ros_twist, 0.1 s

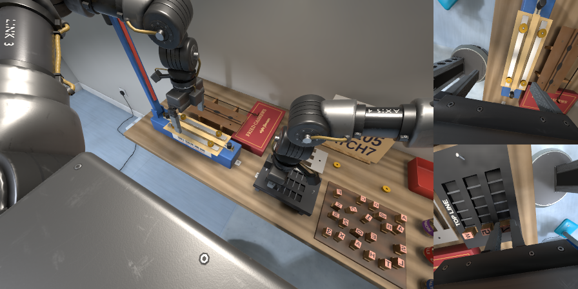R 432 12 76, 0 0 -100, -100 1 0, 19. L 431 331 209, 0 0 -100, 100 -2 0, 110. Base. Camera 114 39 621, 52 31 -80, 51 -86 0

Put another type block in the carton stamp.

right_twist: {linear: {x: -0.001, y: 0.000, z: -0.013}, angular: {x: 0.00, y: 0.00, z: 0.00}}
right_gripper: {position: 0.000}
left_twist: {linear: {x: 0.000, y: 0.000, z: 0.000}, angular: {x: 0.00, y: 0.00, z: 0.00}}
left_gripper: {position: 0.110}
cmd_vel: {linear: {x: 0.000, y: 0.000}, angular: {z: 0.00}}
